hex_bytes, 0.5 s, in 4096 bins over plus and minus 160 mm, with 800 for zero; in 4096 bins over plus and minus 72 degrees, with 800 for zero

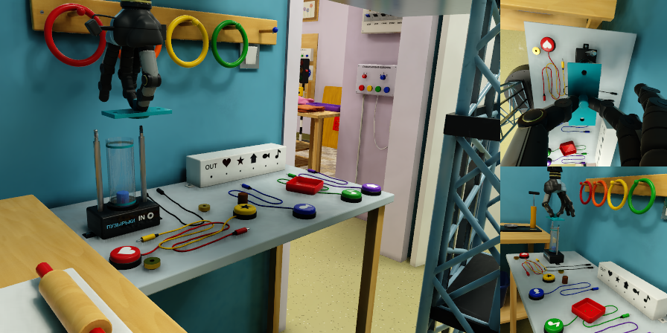R -232 85 872, -4 100 6, -68 -7 73, 11, tips 0 -19 175, 30 95 176, 0 16 177, -30 94 176. Camera 370, 1 25 97, 100 -3 0

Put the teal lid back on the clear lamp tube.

9758C1909831800824FFF800800800800800800800800800800800800
